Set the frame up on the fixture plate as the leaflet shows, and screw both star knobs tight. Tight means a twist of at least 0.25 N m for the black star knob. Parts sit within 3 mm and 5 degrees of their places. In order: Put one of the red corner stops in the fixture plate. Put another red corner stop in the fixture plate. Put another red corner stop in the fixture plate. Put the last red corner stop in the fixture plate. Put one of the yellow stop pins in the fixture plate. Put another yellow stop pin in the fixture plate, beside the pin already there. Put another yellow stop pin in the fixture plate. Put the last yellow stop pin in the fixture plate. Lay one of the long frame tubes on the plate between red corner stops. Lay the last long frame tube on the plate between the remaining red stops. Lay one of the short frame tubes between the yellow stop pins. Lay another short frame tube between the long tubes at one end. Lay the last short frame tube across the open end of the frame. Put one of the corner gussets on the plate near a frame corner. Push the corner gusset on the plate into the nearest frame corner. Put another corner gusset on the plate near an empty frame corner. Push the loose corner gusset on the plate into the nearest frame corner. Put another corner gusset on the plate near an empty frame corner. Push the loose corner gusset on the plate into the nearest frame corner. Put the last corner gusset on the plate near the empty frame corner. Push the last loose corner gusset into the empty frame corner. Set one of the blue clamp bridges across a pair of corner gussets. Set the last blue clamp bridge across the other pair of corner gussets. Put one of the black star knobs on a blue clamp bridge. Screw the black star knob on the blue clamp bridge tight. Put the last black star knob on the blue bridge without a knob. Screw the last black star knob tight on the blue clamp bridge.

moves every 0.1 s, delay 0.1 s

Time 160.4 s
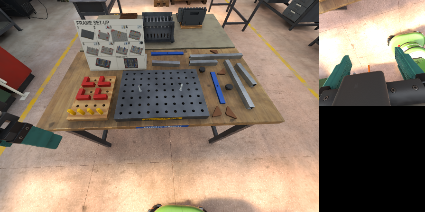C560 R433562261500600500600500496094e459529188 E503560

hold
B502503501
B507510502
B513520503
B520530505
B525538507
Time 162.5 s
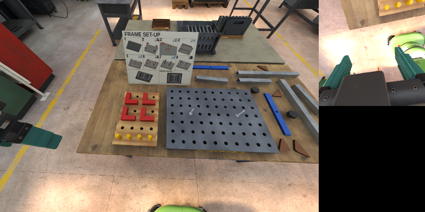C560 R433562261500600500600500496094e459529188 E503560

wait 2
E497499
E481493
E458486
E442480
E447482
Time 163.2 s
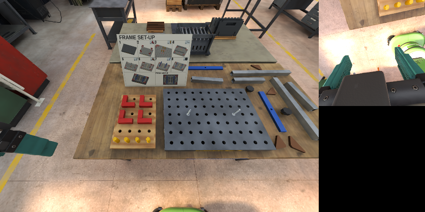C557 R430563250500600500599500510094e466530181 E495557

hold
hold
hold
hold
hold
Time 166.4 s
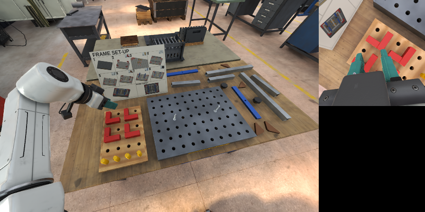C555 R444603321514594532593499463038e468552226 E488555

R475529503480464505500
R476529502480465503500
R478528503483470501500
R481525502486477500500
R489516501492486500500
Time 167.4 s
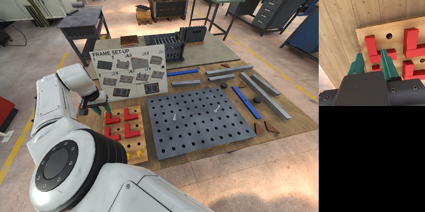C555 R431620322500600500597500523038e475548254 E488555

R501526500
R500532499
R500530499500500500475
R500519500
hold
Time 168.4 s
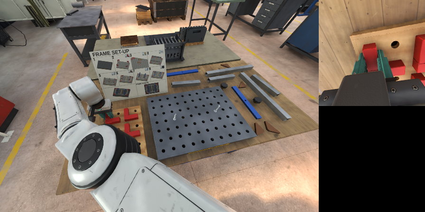C555 R431634322500600500597500523025e480554259 E488555

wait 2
R501488500
R501476500500501500500
R505465502500505499500
R512465505500510499500e490484488
R525473511500516499500e492487492
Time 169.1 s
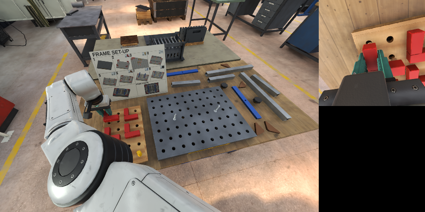C555 R433623323500600500599500516025e475550253 E488555

R538484516500522500500e495493495
R549493521500530500500
R553496522500535499500
R553497522499536499500
R552498522499537500500
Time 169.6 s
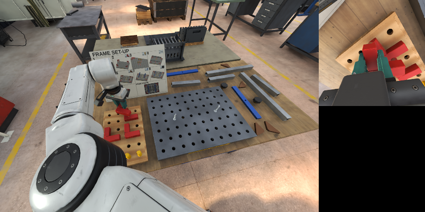C555 R460619335499600500590501456025e476549254 E488555

R551498522500537500500e508498517
R551498522500537499500e510498519
R552497523500537499500e513499524
R554498523499535500500e516499525
R551498521499530500500e517499525
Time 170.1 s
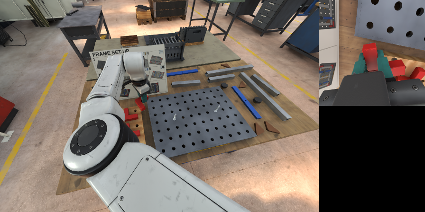C555 R488620347500600500543500410025e482549264 E488555

R545499518500524500500e516500523
R531505513500516500500e513502516
R517510507500509500500e509504510
R506508502500504500500e504503504
hold
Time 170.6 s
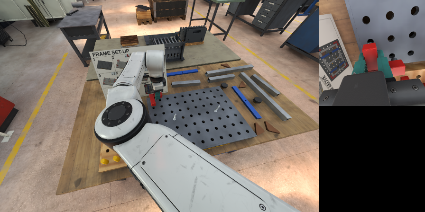C555 R499623352500600500522500403025e487551271 E488555

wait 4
R499497500
hold
hold
hold
R500503500499500501500
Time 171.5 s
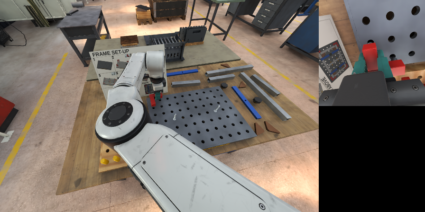C555 R499623352500600500522500403025e487551271 E488555

R500508500
R500510499
R500509499
R500510500
R500511500
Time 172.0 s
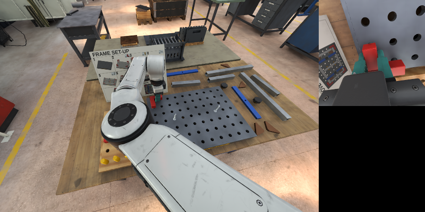C555 R499629352500600500523500403025e489554272 E488555

R500506499
hold
hold
R499500500500500500515
R499500500500500500506
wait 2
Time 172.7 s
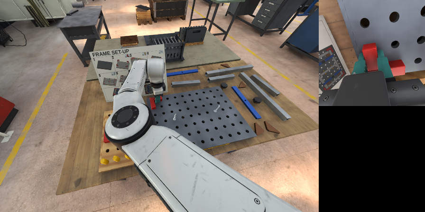C555 R499631352500600500523500403025e489555272 E488555

hold
hold
R501492500500500500508
R501479500
R497469497
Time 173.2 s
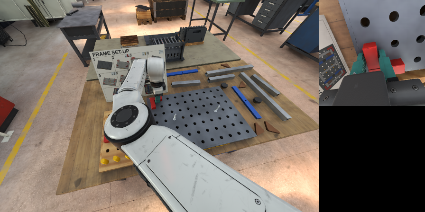C555 R498626353500600500522500403031e488553272 E488555

R492467492e487481493
R483474484
R472487474
R462498466
R458503462
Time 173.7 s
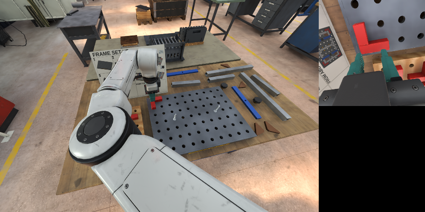C555 R487617342500600500523500403039e479548261 E488555

R457504461e480501462
R457504462e482498462
R462503466
R470502473
R481501482
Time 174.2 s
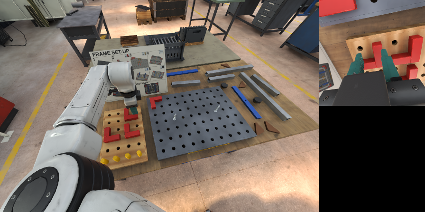C555 R467619324500600500523500403039e471549242 E488555

R491500492
R498500498
hold
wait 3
R501500501
hold
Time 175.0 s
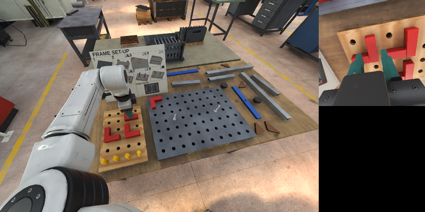C555 R465619322500600500522500403039e470549240 E488555

hold
hold
R501514499
R501528499
R501534499
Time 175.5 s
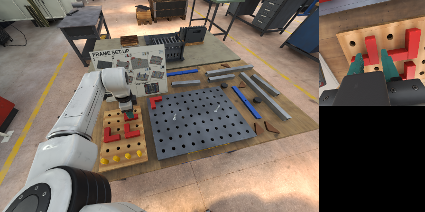C555 R465625322500600500523500403039e471552241 E488555

R500528500500500500474
R500517500e503506503
R500506500
hold
hold
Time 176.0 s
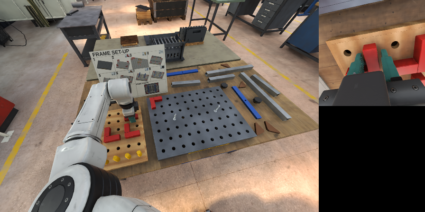C555 R465634322500600500523500403027e473556242 E488555

hold
hold
hold
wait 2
R500487500
R501474500500499500500
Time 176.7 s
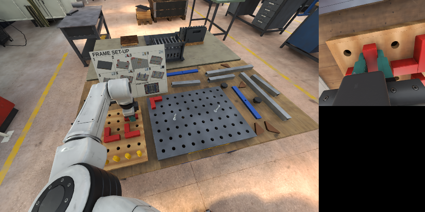C555 R465632321500600500523500403025e473555241 E488555

R505461502500494500500
R513459504500487500500
R527466511500480500500e499486508
R542479517500475501500e504492517
R553491522500470501500e509499524
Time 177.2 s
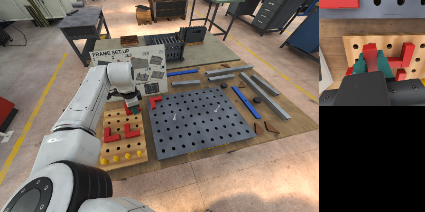C555 R476616326500600499548499412025e472549244 E488555

R558497523501465500500e513506529
R558499523501462500500e515507529
R555500522500461500500e517507530
R552499521500461500500e519507531
R551499520500460500500e521507531
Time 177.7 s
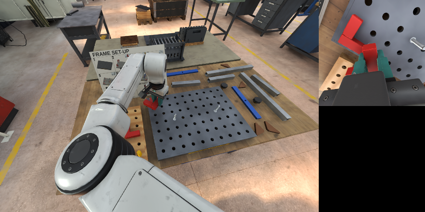C555 R508617339501600500595499469025e480553260 E488555

R550499520500460501500e523507530
R549500520500460501500e525507530
R548499519500460500500e526506529
R548499518500461500500e527505528
R548499518500461500500e530504528
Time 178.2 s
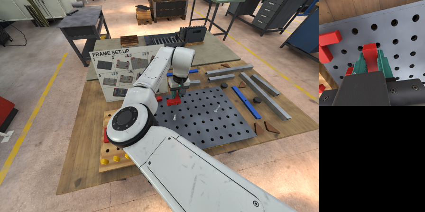C555 R531617349501600500594500534025e493556275 E488555

R548499519500460501500e533504528
R549499520500460501500e536503528
R551500520500461500500e539503527
R553499521500461500500e542499526
R555499521500460500500e547497527
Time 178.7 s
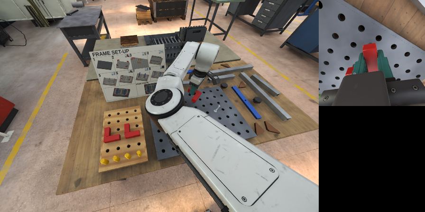C555 R558619360500600500548500588025e513558290 E488555

R558498523500462500500e552496525
R559498523500464500500e557494523
R556499522501469500500e558491520
R551500520501474500500e557489516
R535505515501482499500e543493510
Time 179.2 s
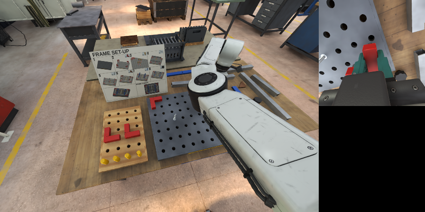C555 R587620372499600500488500599025e543555302 E488555

R520510508500489499500e528499504
R506507504e511501500
R502501501500498500500e502499499
hold
R500497500500500499500
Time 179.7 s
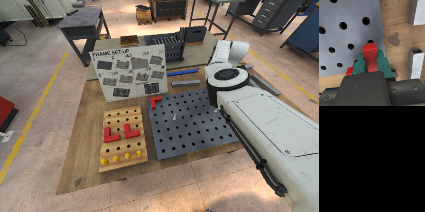C555 R592623374499600500477500597025e550555303 E488555

R500498500
R499503500
R499508500500500499500
R500510499
R500509499
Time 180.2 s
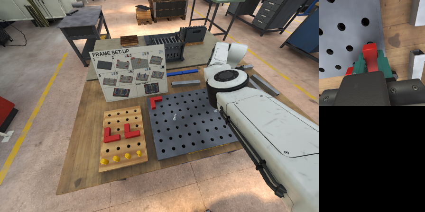C555 R592627374500600500477500597025e551556303 E488555

R501510500
R500510500
R500506500
hold
hold
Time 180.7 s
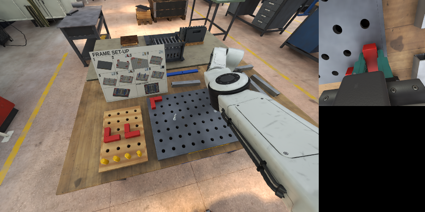C555 R592631374500600500477500597025e553558302 E488555

R500501500500500500514
R500501500500500500506
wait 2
R500497499
R500485499
R498471499500501500506
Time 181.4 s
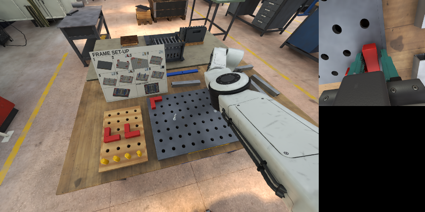C555 R592630374500600500477500597031e552557303 E488555

R492465495500506500500
R483468489500513500500e466492499
R467480480499520500500
R454491472499527500500
R447498467499533500500
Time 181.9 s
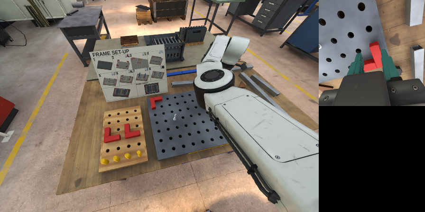C555 R582616368500600500500500600039e531557299 E488555

R446500465499536500500e438507472
R446500466499538500500
R447500467499540500500
R450500468499541500500
R452500469499541500500e458497467
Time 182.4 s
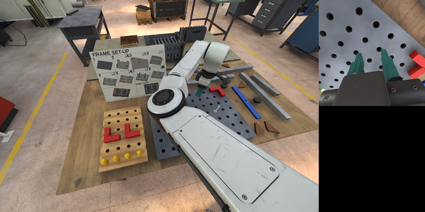C555 R552616349500600500568500573039e502560282 E488555

R453500471499540500500e461494467
R453500472499540500500e464493466
R454500471499540500500e467493465
R455500472500540500500e469491464
R455500472500540500500
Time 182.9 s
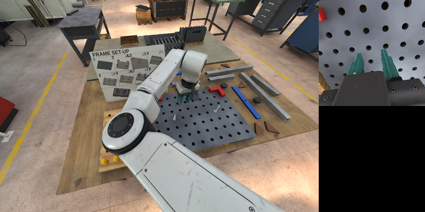C555 R530616335500600500599500516039e483556264 E488555

R454499471499540501500
R453499471499540501500
R452500470500540500500
R450500469500540500500e480487457
R448499468500539500500e482485456
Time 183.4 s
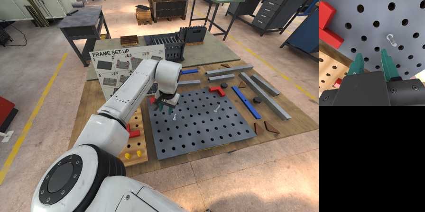C555 R505616319500600500584500445039e471551241 E488555

R446499466499538500500e485485455
R445499466499536500500
R448499468500531500500
R454501471500525500500
R468507479500518500500
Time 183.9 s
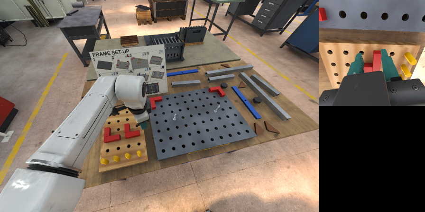C555 R478616301500600500535500406039e466546219 E488555

R482512489500512501500
R493510496
hold
R500500500500500500500
hold
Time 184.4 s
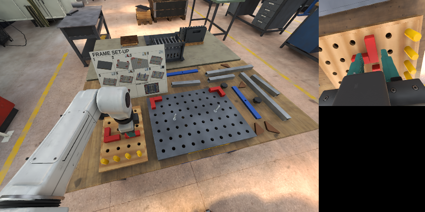C555 R471620297499600500521500402039e466547216 E488555

hold
R500514500500499500500e501505502
R500528500e503513503
R500533500e504516503
R501529500500500500474
R501518500
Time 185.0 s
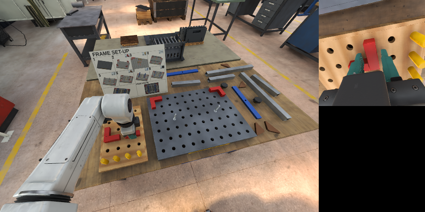C555 R470630297500600500522500402039e468553217 E488555

hold
R500500500
hold
hold
hold
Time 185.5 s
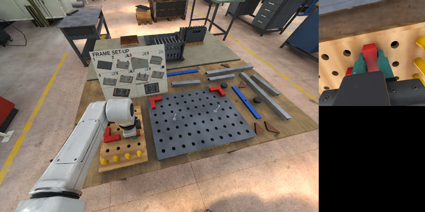C555 R471634297499600500522500402025e468554217 E488555

hold
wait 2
R500487500
R501475500500499500500
R505465500501496500500
R513464501500492500500
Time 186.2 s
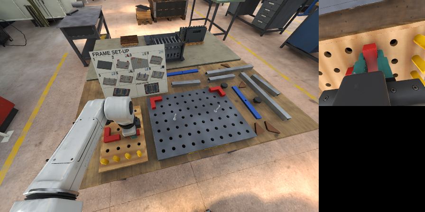C555 R471627297500600500524500403025e467550216 E488555

R530475503500487500500e498490505
R547488504500483500500e500498510
R558497505500477500500e503508516
R562499506500473500500e505513521
R563500506500470500500e508518526
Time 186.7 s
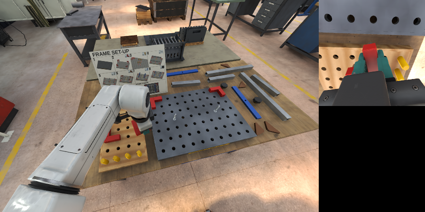C555 R492620299500600500553500415025e468551223 E488555

R563499505500468501500e510519530
R564499505500467501500e512520533
R564499505500466500500e516522536
R563500505500466500500e521525538
R563500505500467500500e525526539
